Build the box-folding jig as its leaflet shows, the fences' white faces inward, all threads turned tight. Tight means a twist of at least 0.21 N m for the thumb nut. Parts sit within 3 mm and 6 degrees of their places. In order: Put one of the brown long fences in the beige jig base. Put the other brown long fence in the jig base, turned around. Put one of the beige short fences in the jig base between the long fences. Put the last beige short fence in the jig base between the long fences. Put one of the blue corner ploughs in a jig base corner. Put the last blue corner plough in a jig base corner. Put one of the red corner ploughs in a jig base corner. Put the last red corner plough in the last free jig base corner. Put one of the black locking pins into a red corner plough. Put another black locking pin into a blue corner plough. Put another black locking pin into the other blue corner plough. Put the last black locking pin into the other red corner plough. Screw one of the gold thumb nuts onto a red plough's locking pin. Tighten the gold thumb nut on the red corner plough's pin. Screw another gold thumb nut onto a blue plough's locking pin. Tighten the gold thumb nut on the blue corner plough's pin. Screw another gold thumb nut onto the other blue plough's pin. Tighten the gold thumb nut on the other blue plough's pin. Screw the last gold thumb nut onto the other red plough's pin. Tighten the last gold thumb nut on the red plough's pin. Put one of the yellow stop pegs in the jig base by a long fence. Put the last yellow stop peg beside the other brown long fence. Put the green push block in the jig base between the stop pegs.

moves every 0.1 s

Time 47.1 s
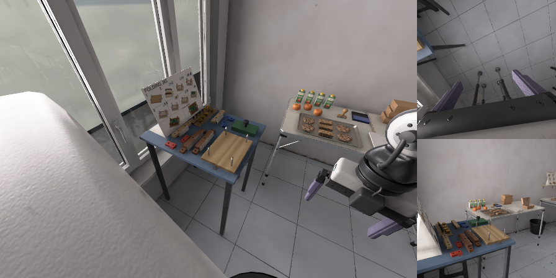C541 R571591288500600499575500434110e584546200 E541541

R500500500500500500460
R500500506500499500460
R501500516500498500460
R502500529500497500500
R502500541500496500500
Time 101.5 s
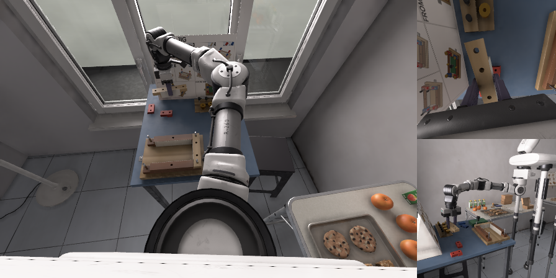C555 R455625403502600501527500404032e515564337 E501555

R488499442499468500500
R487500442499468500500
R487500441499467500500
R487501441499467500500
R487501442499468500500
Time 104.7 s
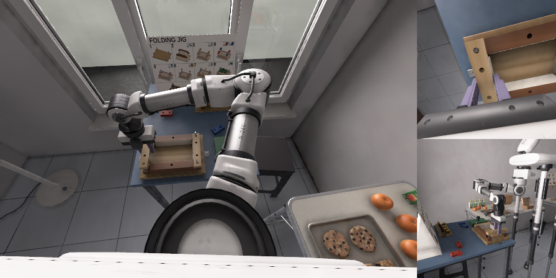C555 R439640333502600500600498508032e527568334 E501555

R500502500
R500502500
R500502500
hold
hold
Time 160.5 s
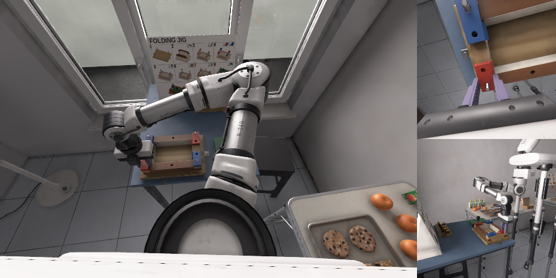C555 R439642319501600501600499508029e525563334 E501555

hold
hold
hold
hold
R501488501
R503476504
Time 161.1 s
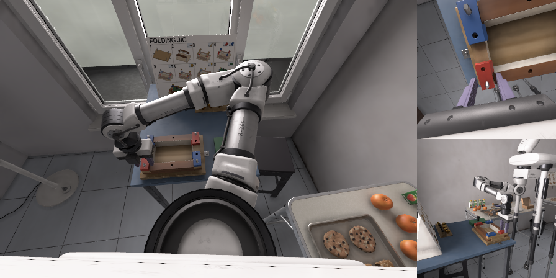C555 R440638319501600501600499508042e526562334 E501555

R509473518500502500500
R516477535500503500500
R522487548500503500500
R526496554500504500500
R527500556500505500500
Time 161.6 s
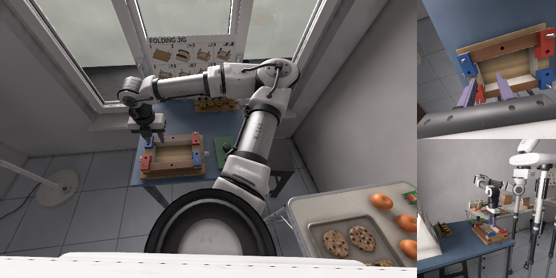C555 R451630341501600500600499502042e537558328 E501555

R527500556500504500500
R527500556500504499500
R527500556501504499500
R527500556501504500500
R527500557501504500500
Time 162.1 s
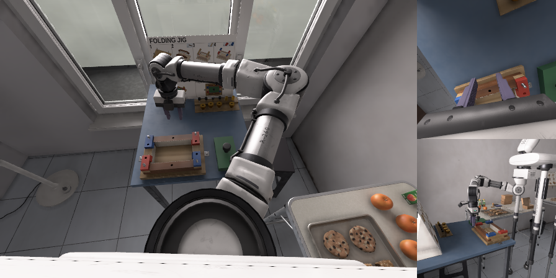C555 R466630372501600499600499494042e543561326 E501555

R527500557501505500500
R527500557501505500500
R527501557500504500500
R526501556500504499500
R525501554501504499500
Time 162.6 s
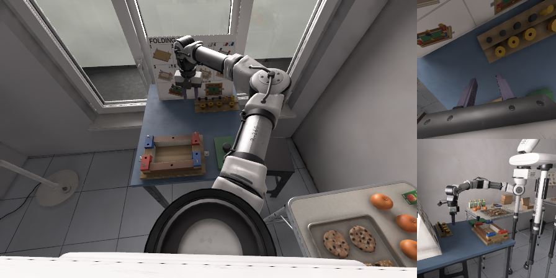C555 R482631402501600498599499486042e536565330 E501555

R523501550501504500500
R518504539501503500500
R511507526
R504509513501501499500
R500508505
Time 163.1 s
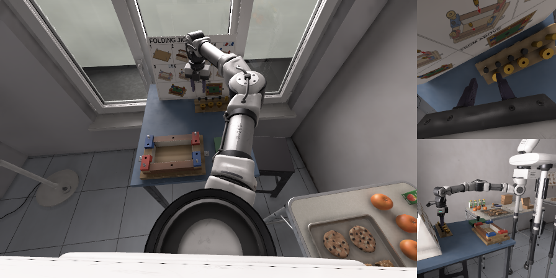C555 R489634417501600498598498482042e525570335 E501555

R499504501501500500500
hold
R500500500
hold
R500500500500500500484
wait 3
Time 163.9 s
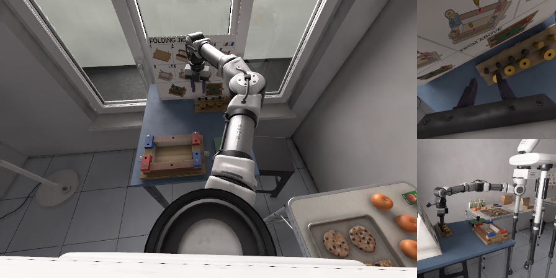C555 R489634417501600499598499482035e525570335 E501555

hold
hold
R500502500
R500511500
R500521500
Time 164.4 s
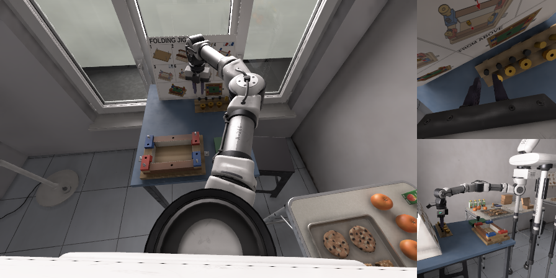C555 R489638417501600499598499482026e525571335 E501555

R500525500
R500523501
R500517500
R500510500
R501504500
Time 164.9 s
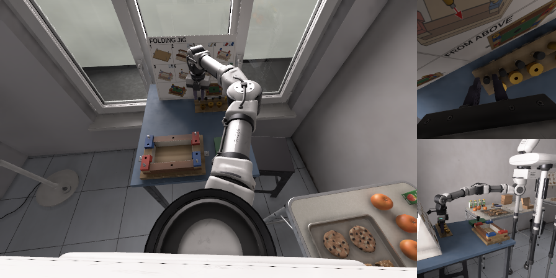C555 R489647417501600499598499482026e524576335 E501555

hold
R500500500
hold
R500500500500500500474
hold
R500500500
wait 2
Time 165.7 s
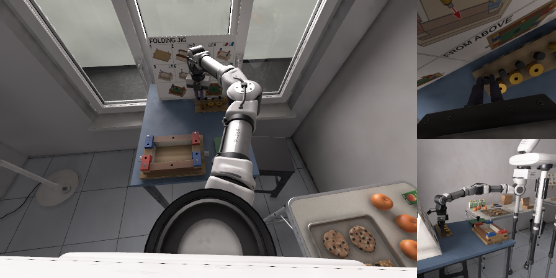C555 R489647417501600499598499482014e524577335 E501555

hold
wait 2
R500488500
R500473500
R500456498
R500449492500499500500
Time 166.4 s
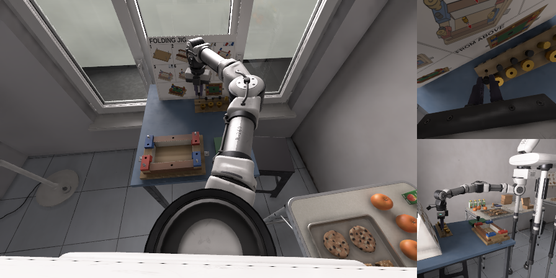C555 R489636416501600499598499482013e525571335 E501555

R500457473500497500500
R500473453500495500500
R499487441499494500500
R499496436498494500500
R499501434499494500500
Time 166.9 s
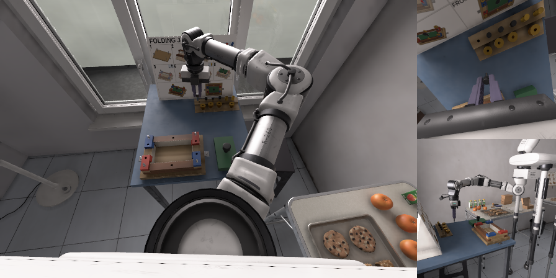C555 R489623392502600500600498491013e546560324 E501555

R499501434499493501500
R499501434499493501500
R499501436499493500500
R499502438498494500500
R499505442498494500500
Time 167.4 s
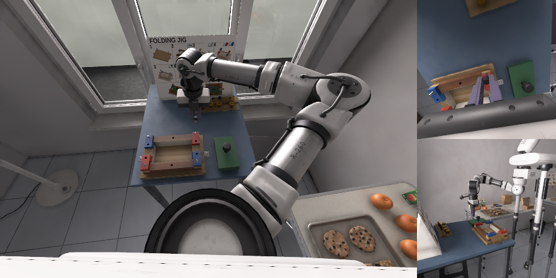C555 R488623357501600500600499503013e563556309 E501555

R499511457499495500500
R499517474
R499516489499499501500
R500510497
R500505499
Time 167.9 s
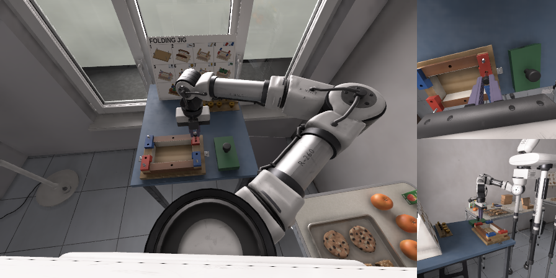C555 R488629344501600499600499508013e567558305 E501555

hold
hold
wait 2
R500501501
R500503501
R500504500
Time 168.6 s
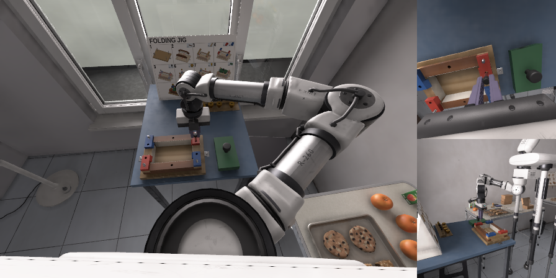C555 R488631345501600499600499508013e567559306 E501555

R500504500
R500503500
R500502500
R500502500
R500502500
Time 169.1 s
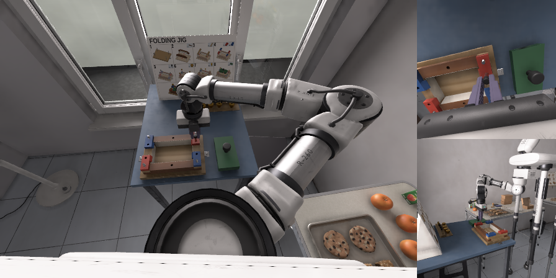C555 R487632344501600499600499508013e567559306 E501555

R500503500
R501504500
R501504500
R500504500
R500504500
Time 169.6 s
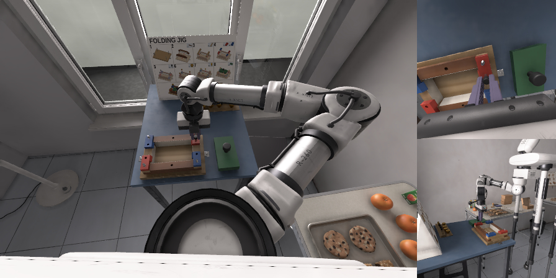C555 R488634344501600499600499508013e567560306 E501555

R500503501
R500502501
R500502500
R500502500
R500503500
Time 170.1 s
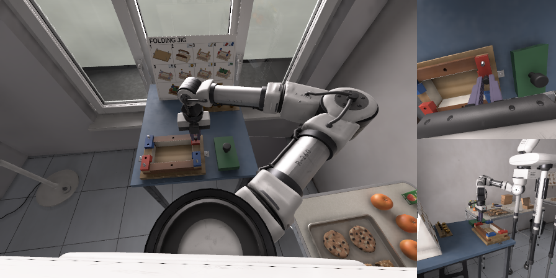C555 R488636345501600499600499508013e567561306 E501555

R500503500
R500504500
R500504500
R500504500
R500504500
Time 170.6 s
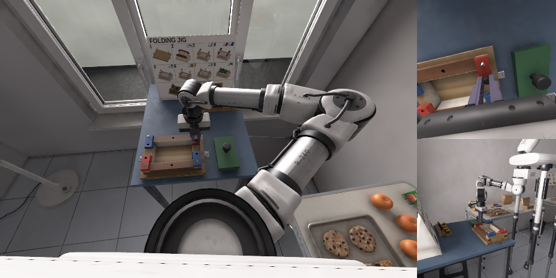C555 R488638345501600499600499508013e567562307 E501555

R500504500
R500503500
R500502500
hold
hold
R500501500500500500514
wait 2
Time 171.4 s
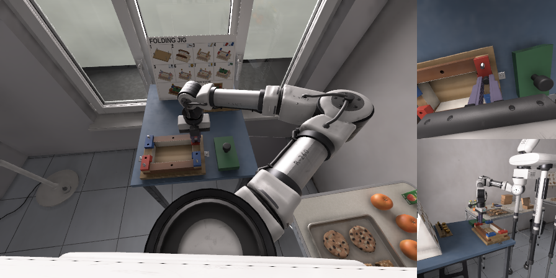C555 R488639345501600499600499508013e567563307 E501555

hold
hold
hold
hold
hold
R501488503
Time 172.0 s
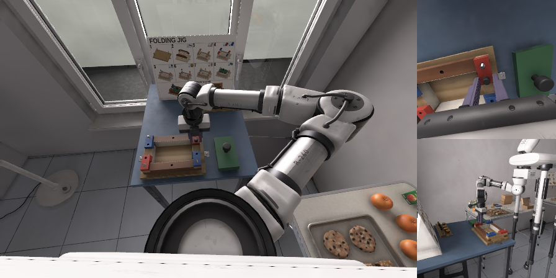C555 R488639345501600499600499508027e567563307 E501555

R502478510500501500500
R503479528500503500500
R505487546500505500500
R507494558500506500500
R508498562500506500500
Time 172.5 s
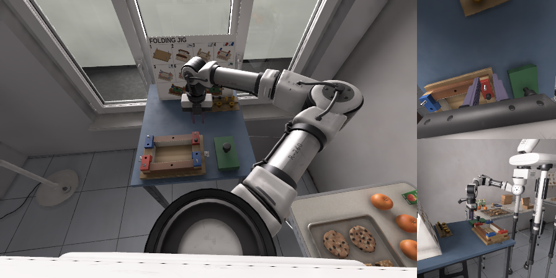C555 R491631366501600499600499500027e562560311 E501555

R509500563500506500500
R509500564501507499500
R508500564501507499500
R508501564501506500500
R508501562501506500500
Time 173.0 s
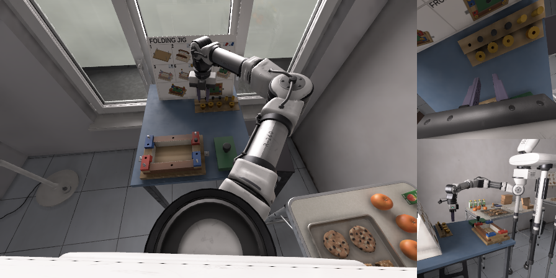C555 R496630400501600498599499488027e547565325 E501555

R508502557501506500500
R506505544501505499500
R504508530501503499500
R502509516
R501508506
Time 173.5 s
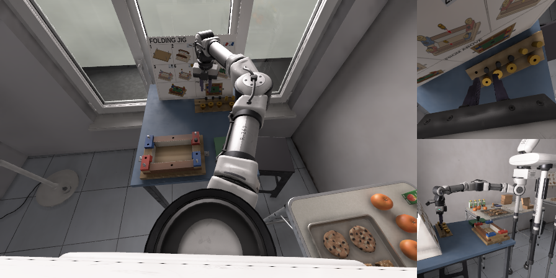C555 R498634417501600498598499482027e528570334 E501555

R500505501
R500502500501500500500
hold
hold
R500511500
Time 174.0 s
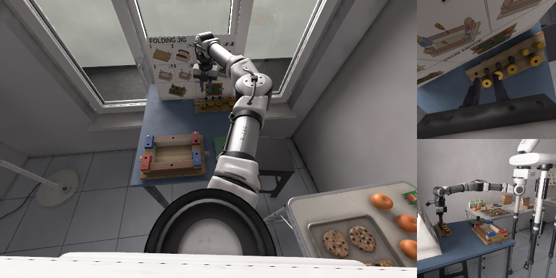C555 R498635418501600499598499482027e529570334 E501555

R500522500
R500526500
R500523501
R500517500
R500510500
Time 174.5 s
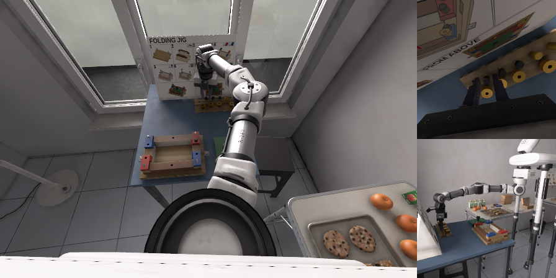C555 R498646418501600499598499482027e528576334 E501555

hold
hold
R500500500
hold
R500500500500500500473
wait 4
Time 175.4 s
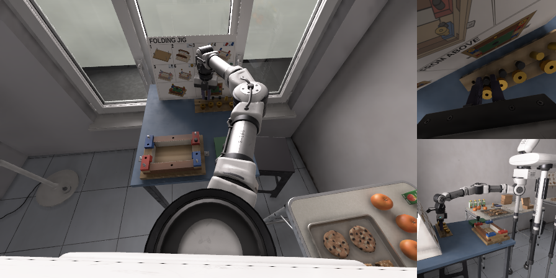C555 R498647418501600499598499482014e528577334 E501555

hold
hold
hold
R500489500
R500476500
R500461499
